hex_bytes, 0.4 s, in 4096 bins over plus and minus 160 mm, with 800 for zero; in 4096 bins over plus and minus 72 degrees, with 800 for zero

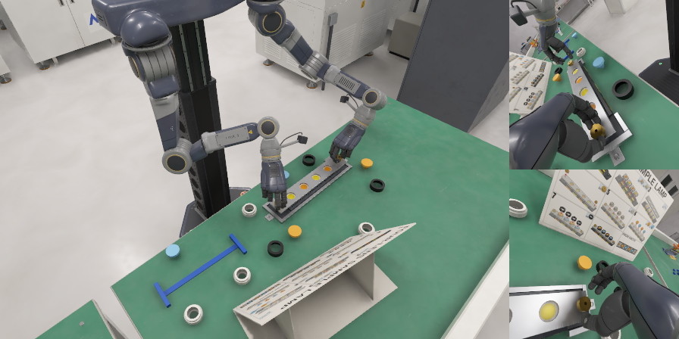R 52 837 673, 0 100 0, 12 0 -99, 38, tips 15 20 124, 24 74 126, 6 73 126, -10 40 66, -21 39 60. L 289 858 886, 0 100 0, 78 0 62, 18, tips 17 -30 124, 23 -64 124, 5 -63 124, -10 -40 59, -21 -40 54. Base. Camera 906, -2 72 69, 100 3 0

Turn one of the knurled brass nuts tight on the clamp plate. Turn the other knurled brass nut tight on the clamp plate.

8038048028008008009958008008008008008008008008008008008008008008008008018038098029A0FB27F17F27F98008008008008008008027F07E17FD7F77EF800800800
